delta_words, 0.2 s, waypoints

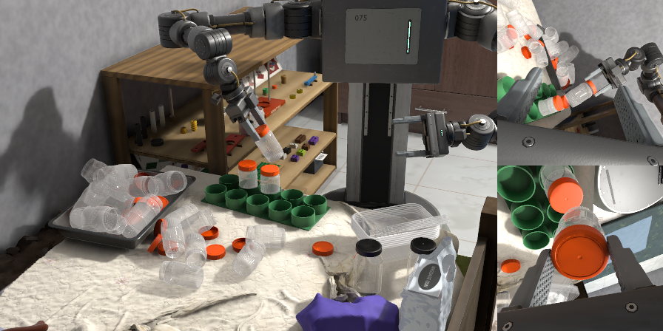R -2 691 1648, 48 88 2, 35 -21 91, 55. L 358 655 1472, -100 0 -6, -3 -81 58, 76. Base. Camera 923, -2 44 90, 100 5 0

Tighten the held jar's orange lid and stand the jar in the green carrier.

R left 35 down 4 away 29 tipleft 10 close 10 L right 0 tipaway 28 tipleft 2 B500500500
